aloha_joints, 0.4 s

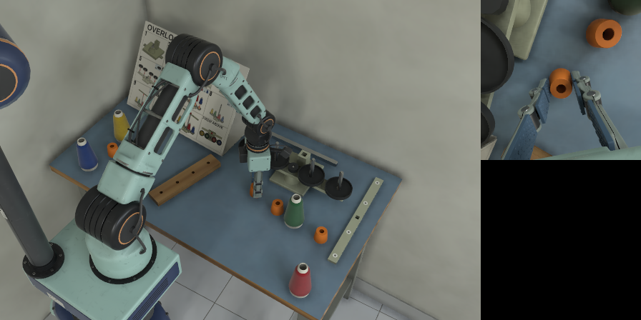R joints -1 51 -8 103 14 27 33, 512 -46 794, -1 0 -100, -76 -65 0, 34. Torso joints 396. Base. Camera -353 -582 2083, 54 37 -75, 56 -83 -1
[-0.012, 0.892, -0.138, 1.796, 0.240, 0.480, 0.575, 0.25, 0.396, 0.000, 0.000, 0.000]

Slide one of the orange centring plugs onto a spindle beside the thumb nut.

[-0.026, 0.837, -0.157, 1.789, 0.233, 0.543, 0.591, 0.21, 0.397, 0.000, 0.000, 0.000]
